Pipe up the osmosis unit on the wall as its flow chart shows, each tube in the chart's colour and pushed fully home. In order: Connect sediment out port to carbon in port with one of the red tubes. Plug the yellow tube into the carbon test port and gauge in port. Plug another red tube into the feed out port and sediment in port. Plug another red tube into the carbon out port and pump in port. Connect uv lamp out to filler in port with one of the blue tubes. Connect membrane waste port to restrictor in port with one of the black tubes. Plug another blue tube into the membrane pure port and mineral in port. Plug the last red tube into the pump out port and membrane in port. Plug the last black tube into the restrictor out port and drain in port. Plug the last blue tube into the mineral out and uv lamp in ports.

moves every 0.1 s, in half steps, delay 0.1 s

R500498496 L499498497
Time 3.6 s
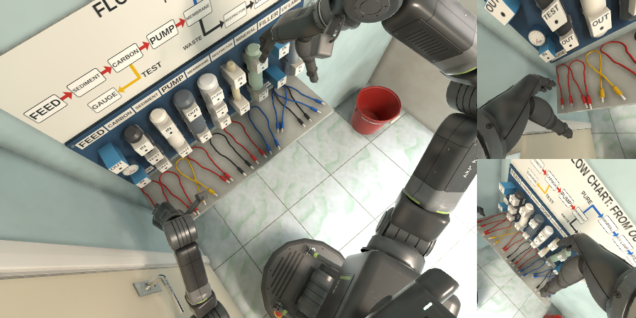C568 R511610343500600500418500557096t515488623i521606624m504606625r487607622l472604602e595604315 L424708284500600500583500444096t515512623i521394624m504394625r487393622l472396602e453708208

B500497500
B498491499
B496481498
R508498503 L506496501 B494471496
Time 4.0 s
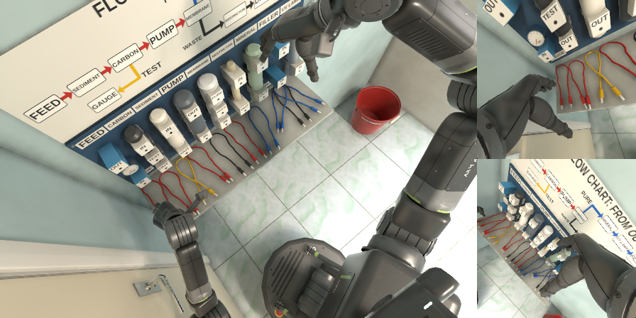C568 R512610344500600500418500557096t515488623i521606624m504606625r487607622l472604602e596604316 L425709285500600500582500443096t515512623i521394624m504394625r487393622l472396602e454708210

B493462495
B491455494
B489448494
B489444494
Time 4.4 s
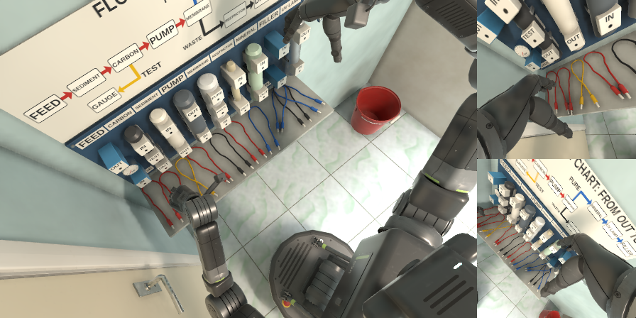C568 R527610356500600500419500558096t515488623i521606624m504606625r487607622l472604602e608604326 L439708299500600500582500442096t515512623i521394624m504394625r487393622l472396602e465708221

B488440493
B488438492
B487439492
B488440493
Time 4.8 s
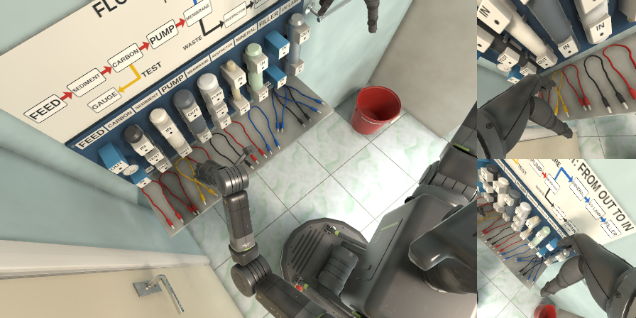C568 R551610377500600500420500560096t515488623i521606624m504606625r487607622l472604602e634604346 L462708322500600500580500440096t515512623i521394624m504394625r487393622l472396602e488708245

B489442494
B490446494
B490452494
B492460495
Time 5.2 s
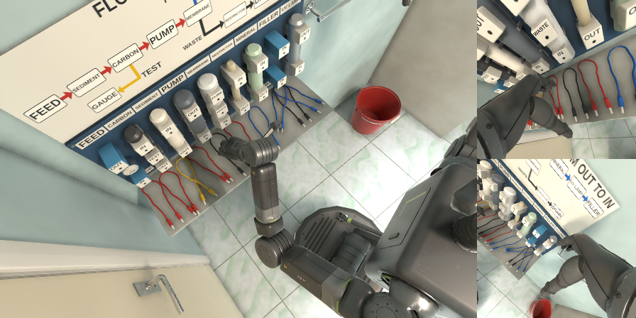C568 R571610393500600499421500562096t515488623i521606624m504606625r487607622l472604602e653604360 L480708340500600500579500439096t515512623i521394624m504394625r487393622l472396602e505708262

B494468496
B495477497
B497486498
hold
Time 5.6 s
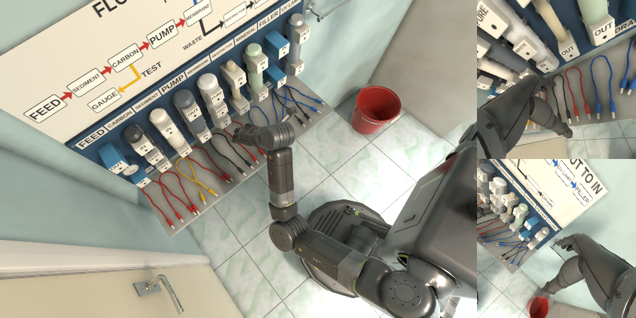C568 R580610400500600500422500562096t515488623i521606624m504606625r487607622l472604602e662604367 L489708347500600500579500438096t515512623i521394624m504394625r487393622l472396602e513708270

hold
hold
hold
hold
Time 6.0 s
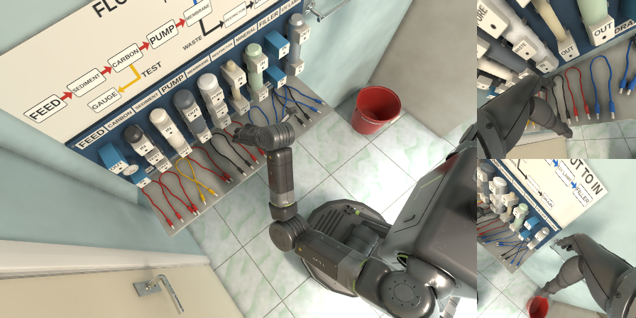C568 R579610400500600500422500562096t515488623i521606624m504606625r487607622l472604602e662604367 L488708347500600500579500438096t515512623i521394624m504394625r487393622l472396602e513708270

hold
hold
hold
hold
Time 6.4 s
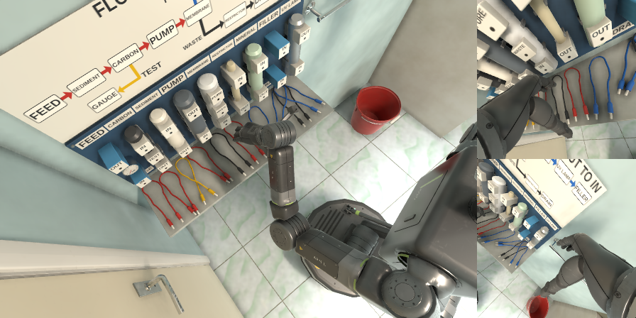C568 R580610400500600500422500562096t515488623i521606624m504606625r487607622l472604602e662604367 L489708348500600500579500438096t515512623i521394624m504394625r487393622l472396602e513708270

R500494496 L499494497
R502484497e504486498 L501482498e510490506
R505466496e506468494 L503464499e518474509
R503448495e504448490 L502448497e521458508
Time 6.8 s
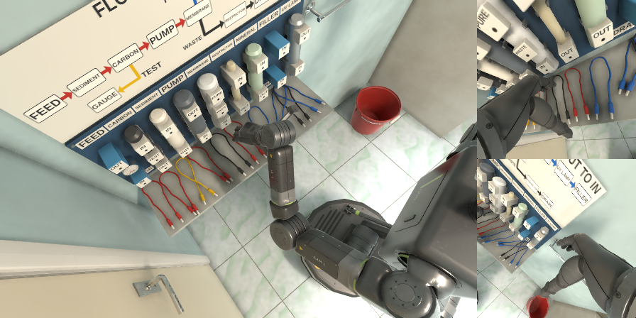C568 R580608400500600500422500562096t515488623i521606624m504606625r487607622l472604602e662604367 L489706348500600500578500438096t515512623i521394624m504394625r487393622l472396602e513707270

R501438494e499442490 L502440497e519450507
R499438494e496442491 L500440496e518448509
R498446496e499446494 L499448497e516452505
R498454499e502452497 L499454497e515456502
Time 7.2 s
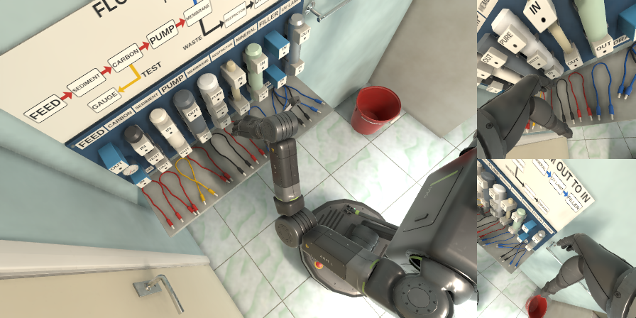C568 R581597400500600500422500562096t515488623i521606624m504606625r487607622l472604602e662593365 L489695347500600500579500438096t515512623i521394624m504394625r487393622l472396602e517698272

R498454499e502452497 L498454499e514456504
R498454499e501454498 L499454497e514458504
R499458497e503456499 L499460497e514462504
R499468497e508460503 L499468497e518468502
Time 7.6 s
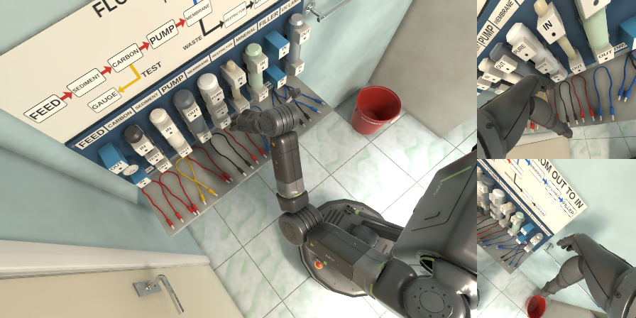C568 R580588400500600500422500562096t515488623i521606624m504606625r487607622l472604602e661582364 L489686347500600500579500438096t515512623i521394624m504394625r487393622l472396602e520688273

L501484498e517482503
R499494497
hold
hold
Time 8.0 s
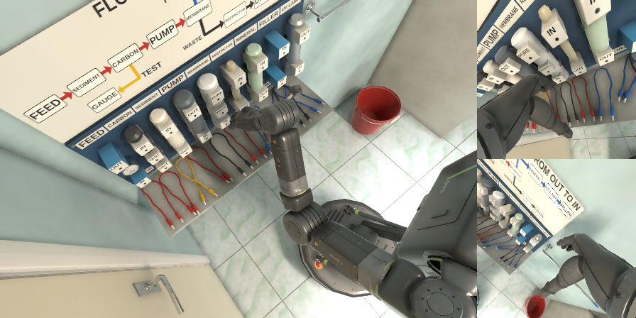C568 R580586401500600500422500562096t515488623i521606624m504606625r487607622l472604602e662579365 L489685348500600500579500438096t515512623i521394624m504394625r487393622l472396602e522686273

hold
hold
hold
Li501500500r500511501l500502501
Li502500500m501500500r500542494l502524507
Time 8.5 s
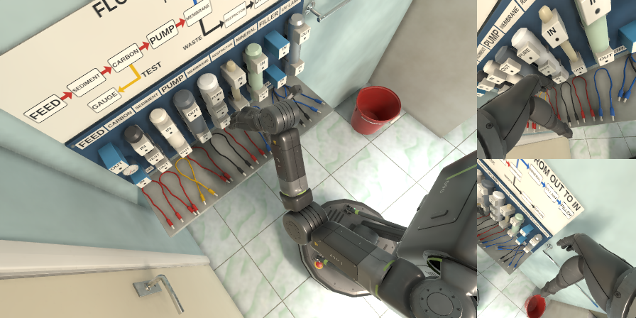C568 R580586400500600500422500562096t515488623i521606624m504606625r487607622l472604602e662578365 L489685348500600500579500438096t515512623i521394624m504394625r487396622l472396603e522686273

Li502500500m502500500r502563467l506554496
Lr503551448l507561468
Lr502523457l505538455
Ll501511465
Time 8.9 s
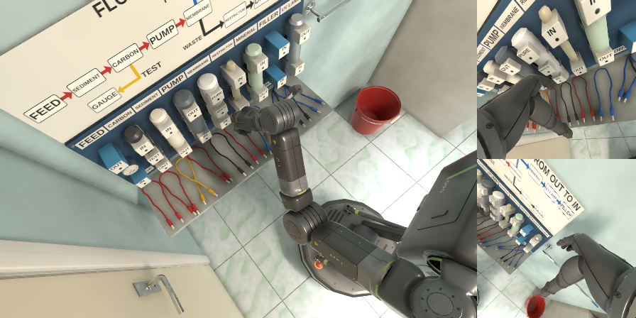C568 R580586400500600500422500562096t515488623i521606624m504606625r487607622l472604602e662578365 L489685348500600500579500438096t515512623i523394624m506394625r490461575l479462577e522686273

Ll500500486
Lr500500498l500499494
Lr500500498
Ri501500500r500489501l500498501 Lr500500498
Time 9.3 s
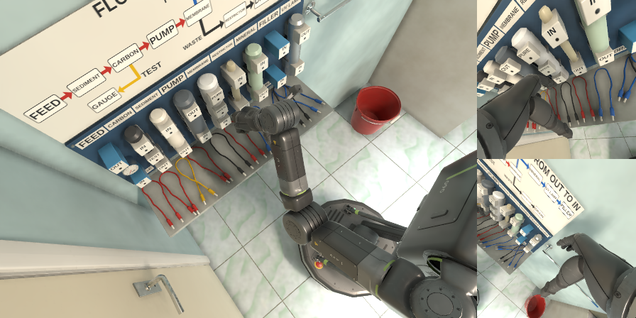C568 R580586400500600500422500562096t515488623i521606624m504606625r487607622l472604602e662578365 L489685348500600500579500438096t515512623i523394624m506394625r490461569l478461561e522686273

Ri502500500m501500500r500458494l502476507 Lr500500498
Ri502500500m502500500r502437467l506446496
Rm502500500r503450448l507439468 Lr500500498
Rr502477457l505462455 Lr500499499
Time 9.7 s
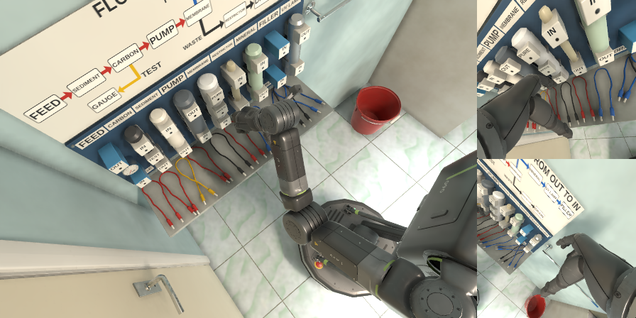C568 R580586400500600500422500562096t515488623i523605624m506606625r489543591l477549597e662578365 L489685348500600500579500438096t515512623i523394624m506394625r490461567l478461560e522686273

Rl501489465 Lr500499499
Rl500500486
Rr500500498l500502495
R502502501501502498500r500500498l500501497 L499500494501500503500
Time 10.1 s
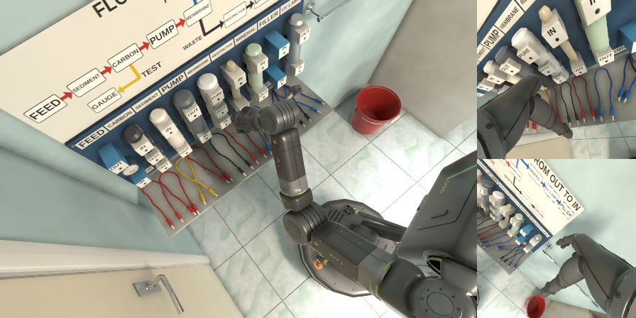C568 R580586400500600500422500562096t515488623i523606624m506606625r490539570l478539562e662578365 L489685348500600500579500438096t515512623i523394624m506394625r490460566l478461560e522686273

R503512507502506497500i501498501r500501496l501501497 L497504493501498506500i501502501e494506487
R506530520505514492500t500506501i500491501m500494500 L495514490505498510500t500494501i500509501m500506500e487514471
R511550535509522489500t500511501i500486501m500488500 L494524487508496517500t500489501i500514501m500512500e488526459
R518570551515530483500t500511501i500488500m500488500 L497534479511496524500t500489501i500512500m500512500
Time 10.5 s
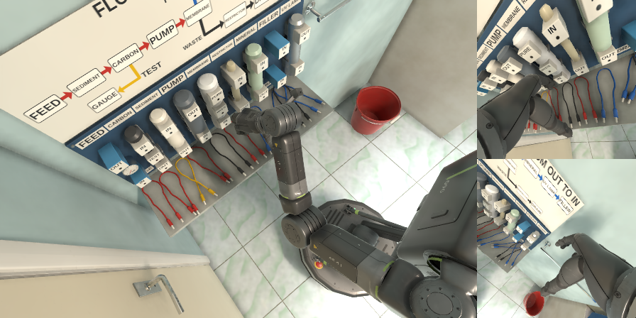C568 R581591405504600502427502568089t515494624i523596626m506600625r490540567l479540560e663579365 L488687347493600502579507439089t515506624i523404626m506400625r490460566l478461560e521688269

R524588564519536481500t500512500i500490500m500488500 L500540474513496529500t500488500i500510500m500512500
R531600571527540479500t500513500i500489500m500488500 L507540467517498534500t500487500i500511500m500512500
R535610576534540479500t500512500i500489500m500488500 L515542460519500538500t500488500i500511500m500512500
R537616573540534480500t500513500i500489500m500488500e510526525 L525542449523504543500t500487500i500511500m500512500
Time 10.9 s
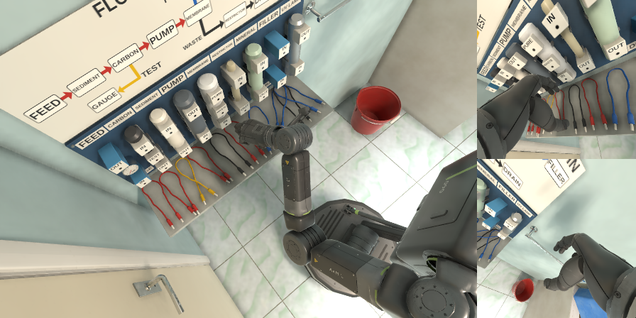C568 R587610419520597515446498584059t515509624i523582626m506585625r490540566l479540559e664580366 L488695342472595512576529442059t515491624i523418626m506416625r490460566l478461560e523700256

R534614566546524484500t500511500i500488500m500488500e512536533 L532538442524508541500t500489500i500512500m500512500
R526614556550512489500t500510500i500488500m500488500e517540534 L535536432525512539500t500490500i500512500m500512500
R517612544552498492500t500509500i500494500m500488500 L536534423525516539500t500491500i500506500m500512500
R503608518548480499500t500509500i500494500m500495500 L532534414523522538500t500491500i500506500m501505500
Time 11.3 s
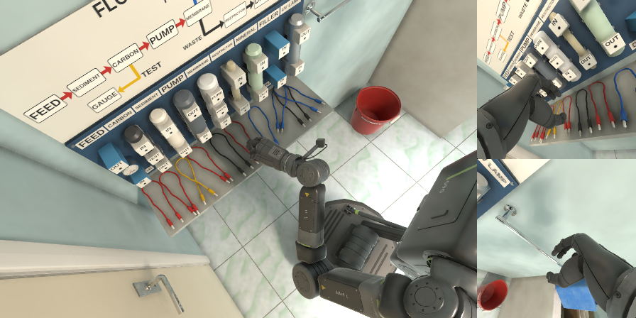C568 R593632432530586541454476585032t515522624i523568626m506569626r490540566l479540559e667587372 L493701330450581529561557445032t515478624i523432626m506431625r490460566l478461560e529710231

R487604494540464504500t500503500m500495500 L527534408520528536500t500497500m501505500e522494325
R472598466531448507500t500504500 L521538407515534533500t500496500m500502500e511468323
R461596442521436508500t500504499i500497499m500497499 L513542407510542530500t500496499i500503499m500503499l501500499
R455588420513426506500t501515496i499492498m500493497r500500497l500500498 L504544411503550525500t501486496i499508498m499507497r500500497l501500497
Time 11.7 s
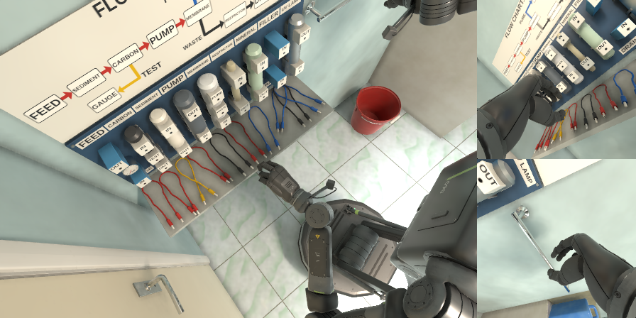C568 R588651428511576564433457561022t515528624i523565625m506565625r490540566l479540559e676602378 L497708314442565549534574442022t515472624i523435625m506435625r490460566l478461560e532706198

R454582400506418501500t500502500i500499500m500499500r500500499l500499500e577608506 L499542412498560522500t500497499i500502499m500502499r500500499l500500499
R459570392503414495500t500497501i500503501m500502501e563566485 L494538419491564518500t500502501i500497501m500498501r500500501l500500501
R470558397502418489500r500500501e547516473 L492534426486562510500i501495501
R481550406504420486500t500497501e533486469 L491530431482560506500r500500501e545494462
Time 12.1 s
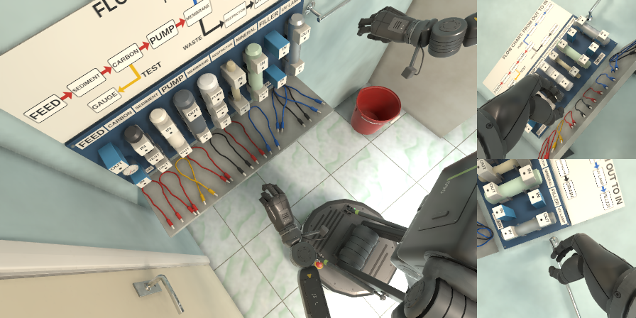C568 R580666409477574563411458517020t515530624i523564626m506564625r490540565l479539559e688616377 L498715299457561566499573432019t515470624i523436625m506436625r490460566l479461560e538695176

R495552410507416481500 L490522430477564502500e503476473
R509556414512410477500 L490510433475568503500t500501500e453448478
R524560428517406473500 L493504439471568501500
R534564441520406472500 L499506445468566499500
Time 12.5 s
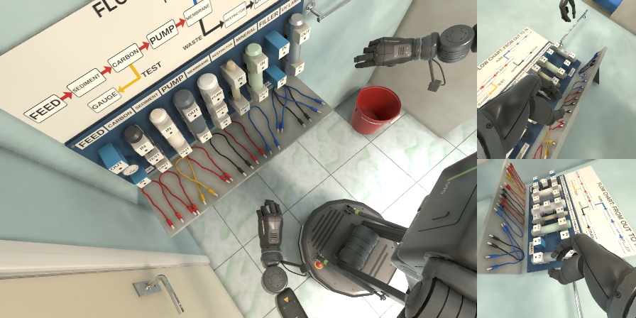C568 R580676391454575548412471462021t515529625i523565626m506565625r490540566l479539559e692613372 L498719286484571568468562428020t515471624i524435625m506435625r490460566l479461560e534688172

R545570458521408473500 L505510454463564498500
R547576470519410474500 L509512463460560501500
R545582481515416472500 L510516473457554504500
R537582486509424470500 L507518481458548507500
